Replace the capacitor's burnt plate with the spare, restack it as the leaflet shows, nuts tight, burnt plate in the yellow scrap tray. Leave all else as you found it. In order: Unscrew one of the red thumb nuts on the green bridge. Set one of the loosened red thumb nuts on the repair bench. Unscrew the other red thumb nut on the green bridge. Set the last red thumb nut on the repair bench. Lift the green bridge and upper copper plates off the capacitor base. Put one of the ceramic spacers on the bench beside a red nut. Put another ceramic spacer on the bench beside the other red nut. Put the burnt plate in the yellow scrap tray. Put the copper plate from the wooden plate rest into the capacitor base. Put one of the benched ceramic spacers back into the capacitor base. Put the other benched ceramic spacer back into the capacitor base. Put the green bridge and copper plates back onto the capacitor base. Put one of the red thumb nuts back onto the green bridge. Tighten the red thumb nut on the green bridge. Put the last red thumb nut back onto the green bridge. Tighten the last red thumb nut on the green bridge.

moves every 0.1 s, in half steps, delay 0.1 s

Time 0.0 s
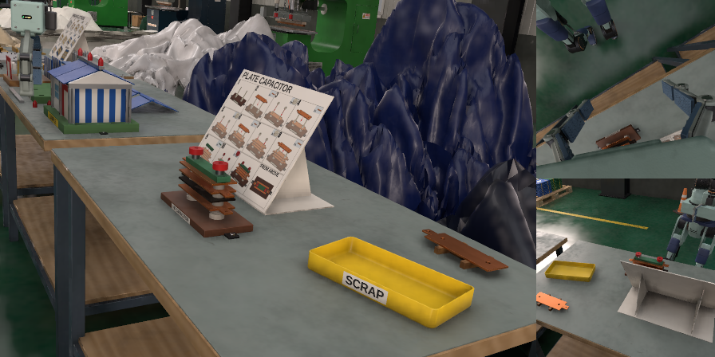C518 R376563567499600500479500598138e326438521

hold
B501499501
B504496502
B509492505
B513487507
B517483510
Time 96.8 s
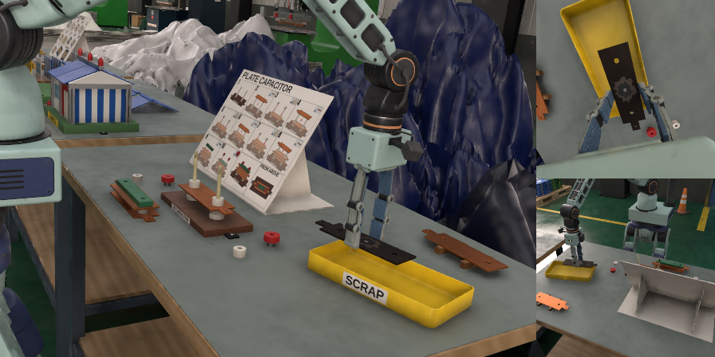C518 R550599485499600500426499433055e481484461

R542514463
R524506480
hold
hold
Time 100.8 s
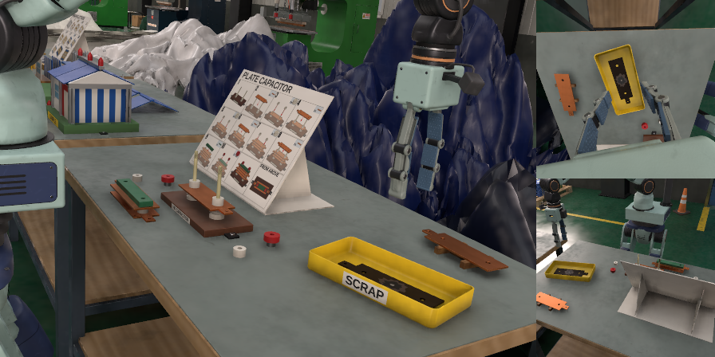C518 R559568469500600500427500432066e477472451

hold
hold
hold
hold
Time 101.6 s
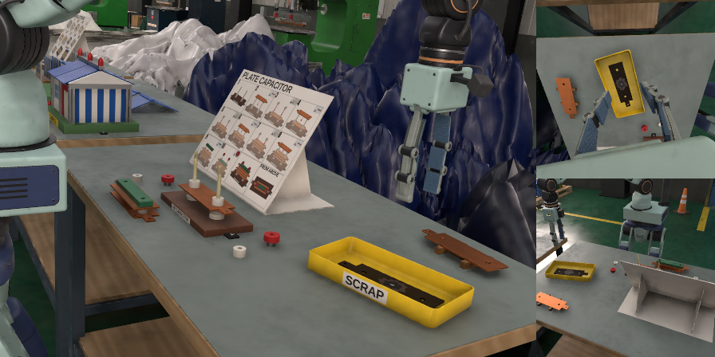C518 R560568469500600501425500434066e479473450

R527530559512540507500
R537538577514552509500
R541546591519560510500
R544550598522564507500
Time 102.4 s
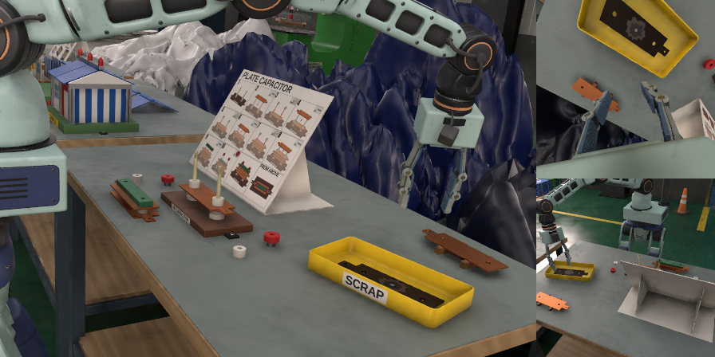C518 R577587507503596529401499514066e492500464

R546546596522566490500
R548546597522566489500
R550546595519566487500
R548544595519564483500
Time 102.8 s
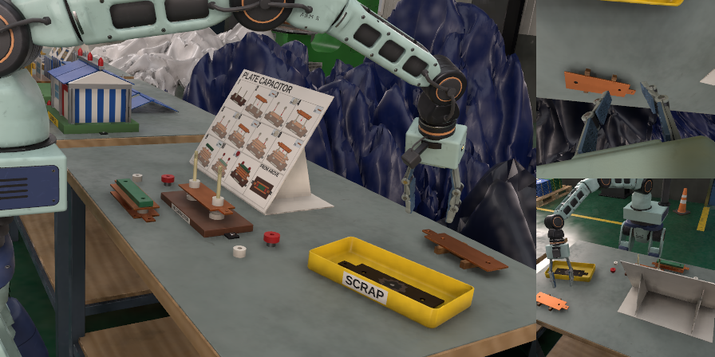C518 R587597527525590536419499559066e492504473

R545546592516562482500
R541540583512558483500
R532528564508546484500
R523516544505530486500
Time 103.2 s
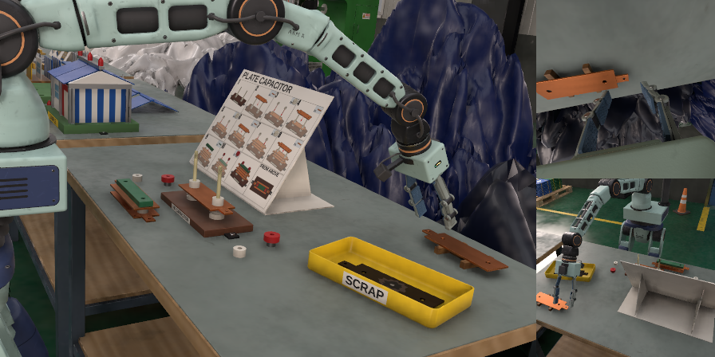C518 R594606545548583529450499586066e488512492

R513506519502514493500
hold
hold
R500500500500500498500
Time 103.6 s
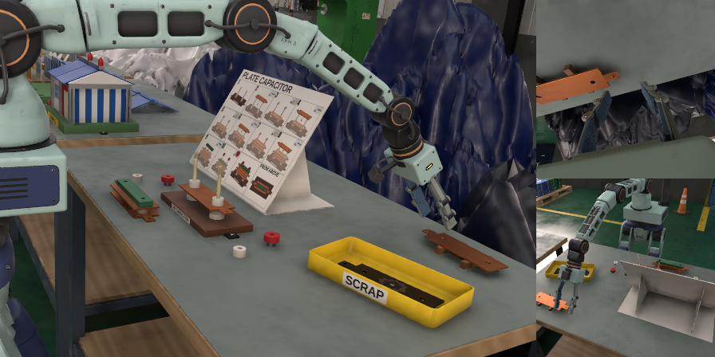C518 R596607548552581527455500589066e486515496

R500500500
hold
R502500500
R509512504
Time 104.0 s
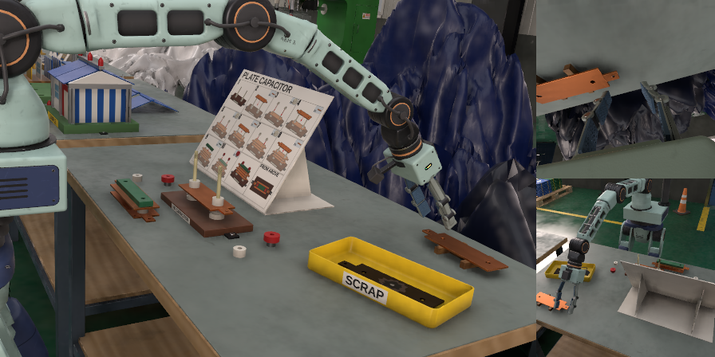C518 R596607548553581526455500589066e486515496

R514522509
R517528510
R514522509
R500516500
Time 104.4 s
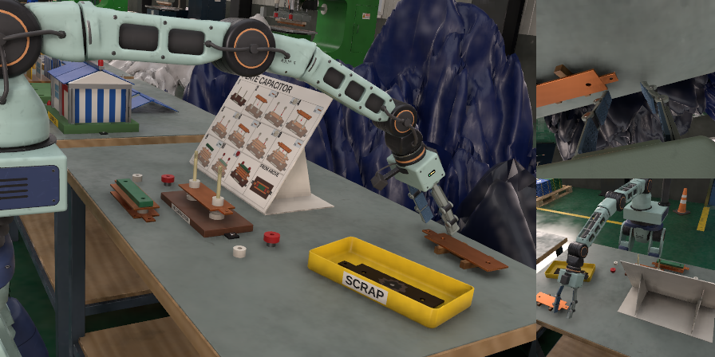C518 R599612550552581526455500589066e487528496

R484506494
R473498492
R469498489
R468500487
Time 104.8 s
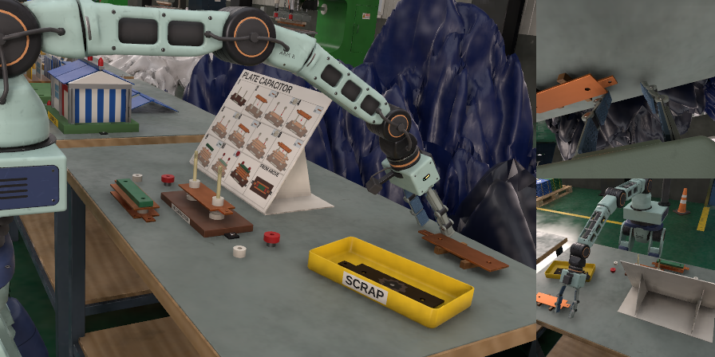C518 R594612548553581527455500589066e486517496

R468500487
R470500485
R471500484
R475502483
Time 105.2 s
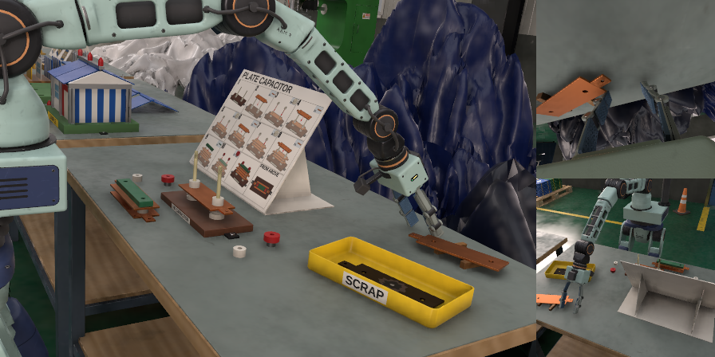C518 R588612545553581526455500589066e485507495

R478500487
R486492491
R495482497
R500476500
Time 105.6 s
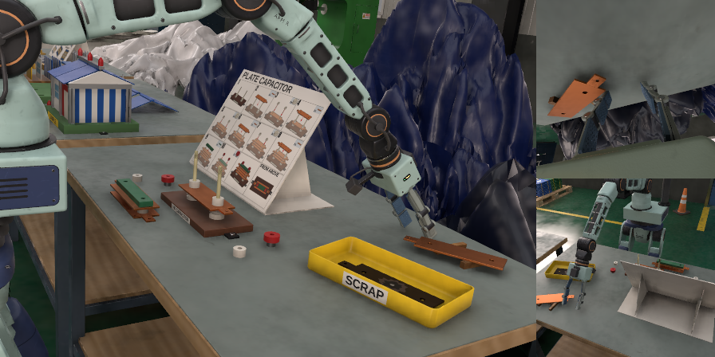C518 R585611543553581526455500589066e484501494

R502478500
R500488500
hold
hold
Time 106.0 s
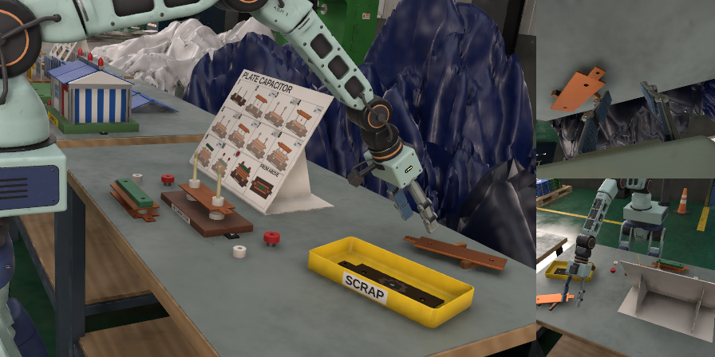C518 R585608543553581526455500589066e484499494

R502498491500512502497
R503496479503528503500
R506490466503546505500
R507488453504560507500
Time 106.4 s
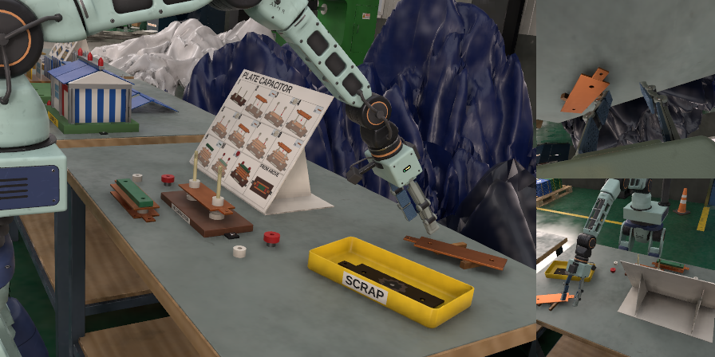C518 R586607538554582517473498596063e480499501

R508486449506568509500
R510488446508572508500
R509496453508572506500
R507504461507570504500
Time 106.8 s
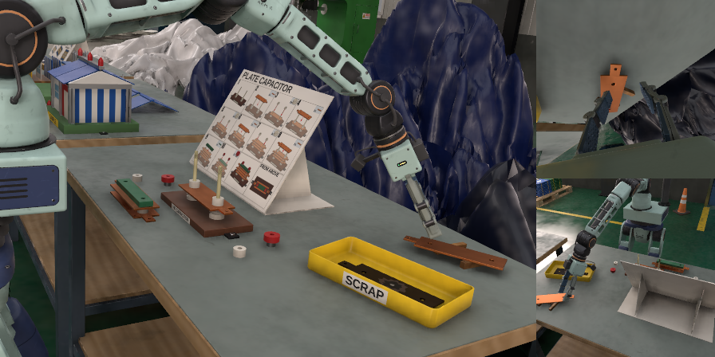C518 R588604527552585494525491596063e475506512

R503512479505552503500
R500516490504536501500
R501512494502518500500
hold
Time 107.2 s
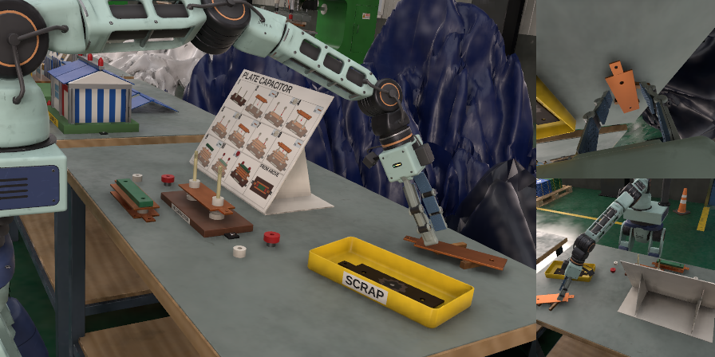C518 R588607524547586482551489585063e476516513

R500500500
hold
hold
hold
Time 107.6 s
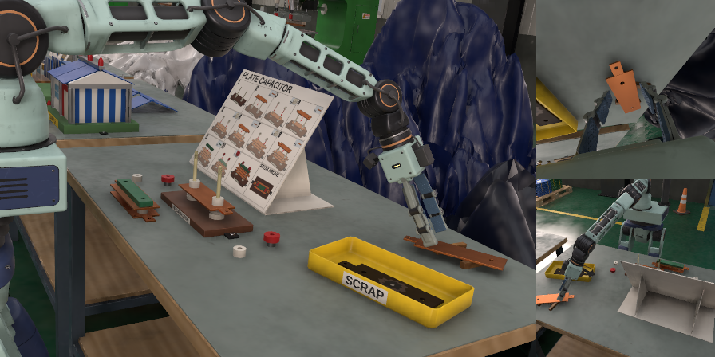C518 R588607524547586482551489585063e476516513

R507510494
R512520491500502500500
R514526488
R511522493
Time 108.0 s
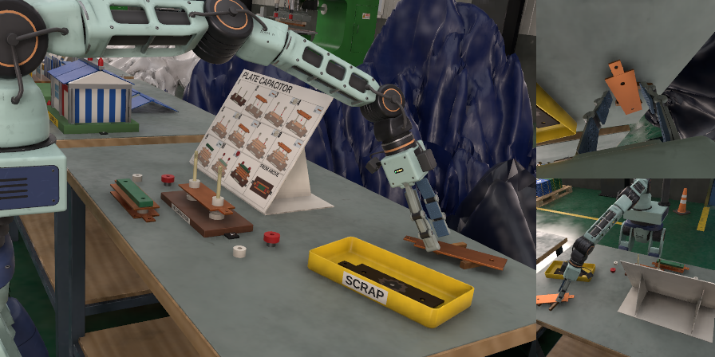C518 R590610522547586482552489585063e478521511

R507510496
R502504501
hold
R500500500
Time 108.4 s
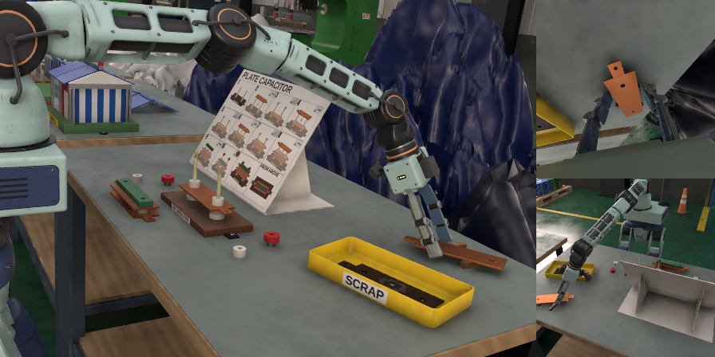C518 R591612522547586482552489585063e479523510

R500500500500500500460
R500500500500500500460
R500500500500500500460
R500500500500500500460
R500500500500500500490
